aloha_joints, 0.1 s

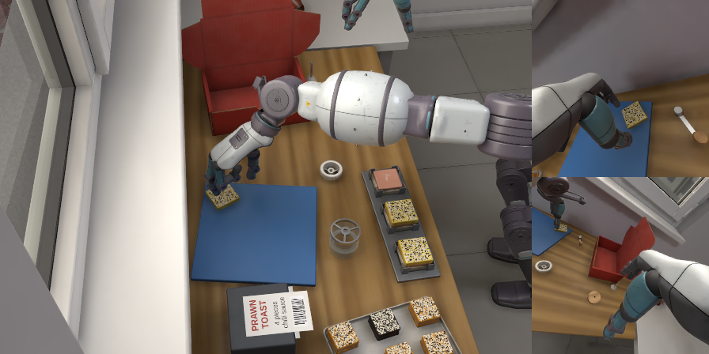R joints 152 19 -78 100 80 -100 79, 686 106 250, 0 0 -100, 100 0 0, 119, tips 21 -14 152, 30 130 154, 6 130 155. L joints -19 140 44 63 91 -61 61, 979 497 79, 1 0 -100, -78 -63 -1, 44, tips 22 -14 153, 22 -102 154, 9 -54 92. Torso joints 268. Base. Camera 767 1375 1182, 10 -63 -77, -99 -14 -1
[-0.337, 2.451, 0.772, 1.105, 1.584, -1.071, 1.057, 0.37, 0.022, -0.014, 0.153, 0.022, -0.102, 0.154, 0.009, -0.054, 0.092, 2.651, 0.334, -1.354, 1.747, 1.401, -1.749, 1.376, 1.00, 0.021, -0.014, 0.152, 0.030, 0.130, 0.154, 0.006, 0.130, 0.155, 0.268, 0.000, 0.000, 0.000]

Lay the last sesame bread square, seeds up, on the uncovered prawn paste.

[-0.405, 2.463, 0.829, 1.059, 1.527, -1.069, 1.082, 0.37, 0.022, -0.014, 0.153, 0.022, -0.102, 0.154, 0.009, -0.054, 0.092, 2.650, 0.336, -1.354, 1.750, 1.402, -1.749, 1.379, 1.00, 0.021, -0.014, 0.152, 0.030, 0.130, 0.154, 0.006, 0.130, 0.155, 0.269, 0.000, 0.000, 0.000]
